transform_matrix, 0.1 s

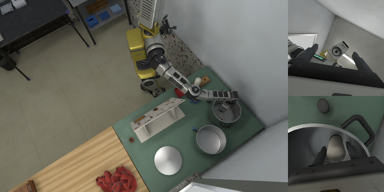R 491 -522 81, 0 0 -100, 82 58 0, 62. L 219 149 366, 10 -47 88, -10 87 47, 110. Base. Camera -82 -913 1525, -1 40 -92, 97 -20 -10
right matrix: -0.577 0.817 0.004 0.491 0.817 0.577 0.000 -0.522 -0.002 0.003 -1.000 0.081; gripper: 0.062
left matrix: 0.990 -0.105 0.100 0.219 0.139 0.874 -0.465 0.149 -0.038 0.474 0.880 0.366; gripper: 0.110
base: 0.000 0.000 0.000

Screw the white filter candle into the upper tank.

right matrix: -0.812 0.584 -0.004 0.491 0.584 0.812 -0.004 -0.522 0.001 -0.005 -1.000 0.081; gripper: 0.037
left matrix: 0.990 -0.105 0.100 0.218 0.139 0.874 -0.465 0.149 -0.038 0.474 0.880 0.366
